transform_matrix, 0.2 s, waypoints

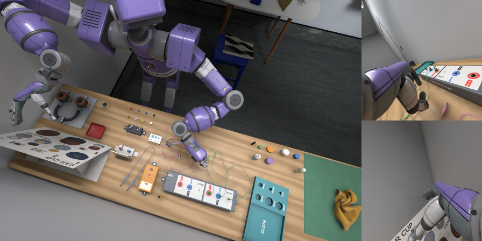R 529 -230 387, 73 27 -63, 44 -89 12, 96, tips 15 -12 123, 21 106 124, 4 106 125, -13 107 122. L 457 400 87, 25 34 -90, -41 -81 -42, 10, tips 17 -29 106, 18 -65 108, 6 -43 74, -10 -41 66. Base. Camera 615 303 961, -38 -6 -92, -27 96 5
right matrix: 0.525 0.440 0.728 0.529 0.365 -0.890 0.275 -0.230 0.769 0.121 -0.628 0.387; gripper: 0.096; thumb: 0.015 -0.012 0.123; index: 0.021 0.106 0.124; middle: 0.004 0.106 0.125; ring: -0.013 0.107 0.122
left matrix: 0.876 -0.410 0.254 0.457 -0.478 -0.809 0.342 0.400 0.065 -0.420 -0.905 0.087; gripper: 0.010; thumb: 0.017 -0.029 0.106; index: 0.018 -0.065 0.108; middle: 0.006 -0.043 0.074; ring: -0.010 -0.041 0.066
base: 0.000 0.000 0.000

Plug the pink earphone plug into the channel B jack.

right matrix: 0.527 0.441 0.726 0.529 0.366 -0.889 0.274 -0.230 0.767 0.121 -0.630 0.388
left matrix: 0.920 -0.281 0.275 0.445 -0.356 -0.892 0.279 0.392 0.167 -0.354 -0.920 0.082; middle: 0.006 -0.043 0.075
